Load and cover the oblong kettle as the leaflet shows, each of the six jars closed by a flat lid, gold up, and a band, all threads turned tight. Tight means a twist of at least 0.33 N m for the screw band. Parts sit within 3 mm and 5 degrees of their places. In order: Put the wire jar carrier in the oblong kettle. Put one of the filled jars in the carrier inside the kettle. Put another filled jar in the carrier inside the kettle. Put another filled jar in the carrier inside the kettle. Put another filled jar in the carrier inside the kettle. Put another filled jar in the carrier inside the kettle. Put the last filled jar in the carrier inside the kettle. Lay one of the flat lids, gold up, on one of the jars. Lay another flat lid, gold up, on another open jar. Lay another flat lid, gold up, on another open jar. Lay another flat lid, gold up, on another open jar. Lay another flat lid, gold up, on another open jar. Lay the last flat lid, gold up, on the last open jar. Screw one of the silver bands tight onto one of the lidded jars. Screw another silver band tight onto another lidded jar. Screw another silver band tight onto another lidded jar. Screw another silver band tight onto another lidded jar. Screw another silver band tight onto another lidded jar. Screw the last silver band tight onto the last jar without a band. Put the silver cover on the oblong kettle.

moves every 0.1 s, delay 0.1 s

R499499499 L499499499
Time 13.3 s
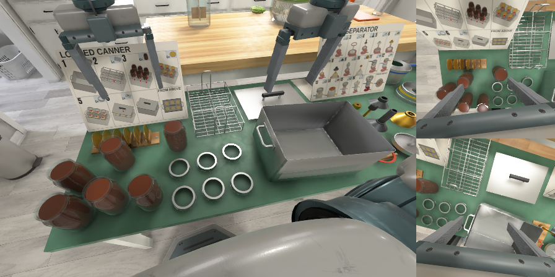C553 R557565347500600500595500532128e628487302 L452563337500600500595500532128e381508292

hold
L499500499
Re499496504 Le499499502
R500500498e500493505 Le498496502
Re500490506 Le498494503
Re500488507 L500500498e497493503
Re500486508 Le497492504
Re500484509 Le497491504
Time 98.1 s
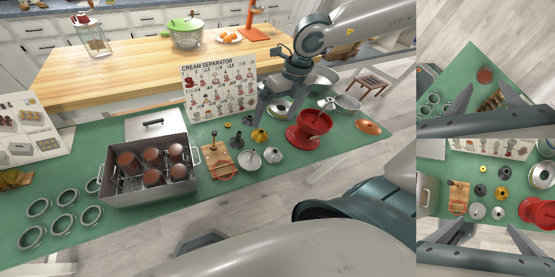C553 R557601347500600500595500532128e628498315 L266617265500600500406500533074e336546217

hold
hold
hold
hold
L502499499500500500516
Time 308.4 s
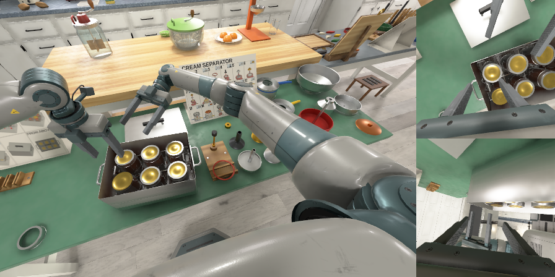C553 R432610345457528414590500455101e530583352 L413618320500600501600500506079e349558265

R516500470501514499500e566513504 L438514444499481500511
R516500469501514500500e562511501 L438517444499481500500
R517500470500514501500e558510498 L438519444499481500500
R516500470499514501500 L438521444500481501500
R516500470499514501500 L438523444500481501500
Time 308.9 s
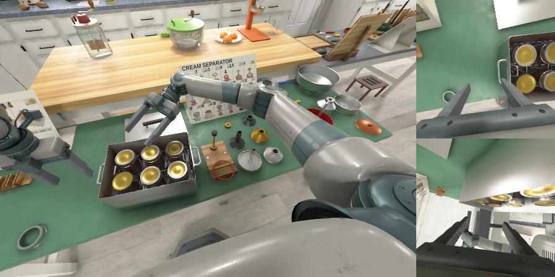C553 R437611334443531424580500440101e555587355 L389623300501600500595499530090e338557232

R516499470498514502500 L439525444500480501500
R516500470498514502500 L439526445500480500500
R517500471498514503500 L439528445499480500500
R516499472498513503500 L440529446500481501500
R512498479498509502500 L446534451500483501500
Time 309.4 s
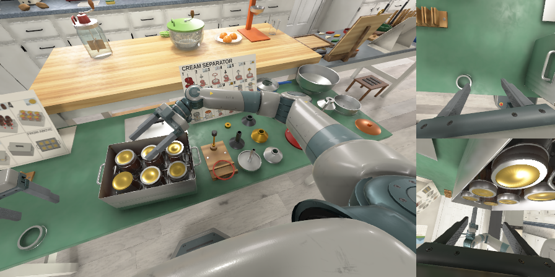C552 R442611323429529436567500426101e574591352 L365633280501600500585499553090e337555200

R508498487498505502500 L454538458500485501500
L469541472
L483540485500494501500
L494529494
R501499500500500500500
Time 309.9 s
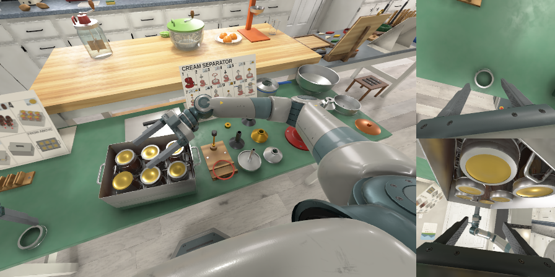C552 R445611318423526441561500421101e582593350 L349648265501600500574499568090e341552185

hold
hold
hold
L501499499
hold
hold
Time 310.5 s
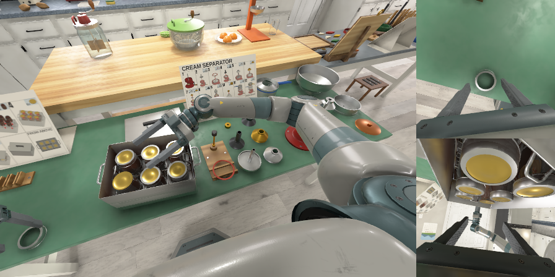C552 R445611318423526441561500421101e582592350 L348652265500600500573500568090e340553186

R501499500
hold
hold
R501500500
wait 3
L501510500
L501521501
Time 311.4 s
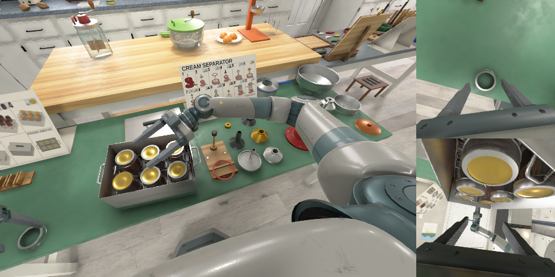C552 R445611319423526441561500421101e582593350 L348652265500600500573500568090e340553186

L501528501
L500527501
L501519500
hold
L501503499
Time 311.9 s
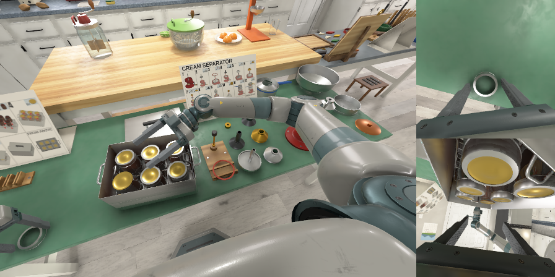C552 R445611319423526441561500421101e582593350 L348661265500600500573500568090e340555189

hold
hold
L501499499500500500460
L501499499500500500460
L501499499500500500460
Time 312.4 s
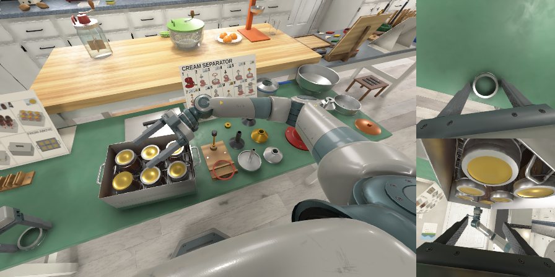C552 R445611319423526441561500421101e582593350 L348662265500600500573500568075e340556190

L501499500500500500490
L501499500500500500490
L501499500500500500490
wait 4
L517482507500491500500
L533465516500483500500
L550452524500475500500
L558449527500472500500
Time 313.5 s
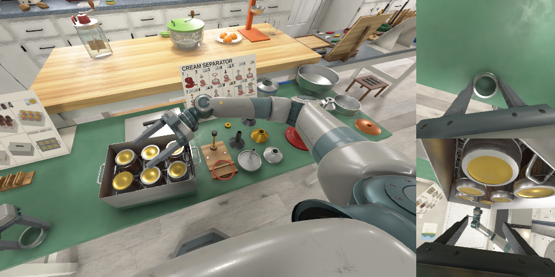C552 R445611319423526441561500421101e582593350 L352659267500600500568500573073e340556190

L561450529500471500500
L562451529500470500500e493505545
L564453530500470500500
L565454531500470500500
L566455531500470499500
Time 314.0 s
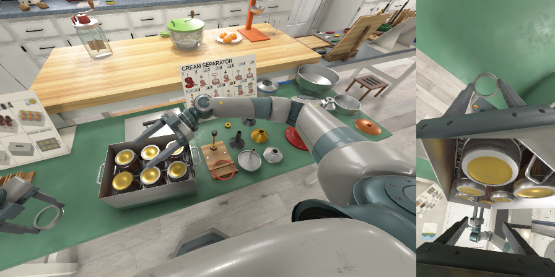C552 R445611319423526441561500421101e582593350 L374640278499600501536500593073e337558203

L566456531500470499500
L566458531500470499500
L567459531500470500500e511496588
L568462532499471500500e518494593
L569465533500470500500e526490595
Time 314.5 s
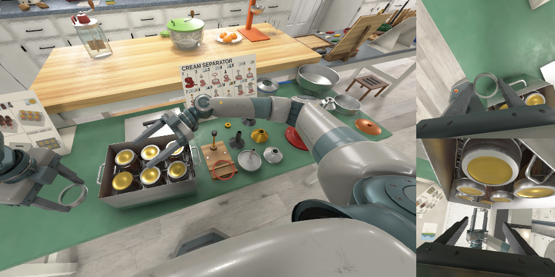C552 R445611318423526441561500421101e581592350 L399624290500600500497500600073e338559231

L570474533500470500500e532492593
L567487531500471500500e535497585
L550506522500479499500
L530521513500487499500
R500498499 L513522505
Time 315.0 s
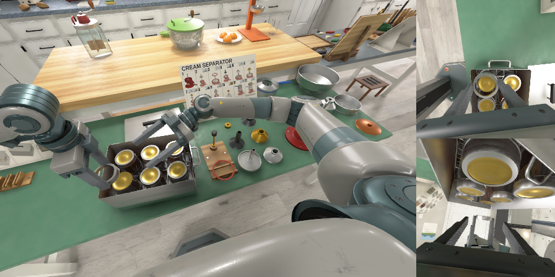C553 R445611318423526441561500421101e581592350 L423615303499600500461500592073e348556265

hold
L501506499501499500500
hold
hold
hold
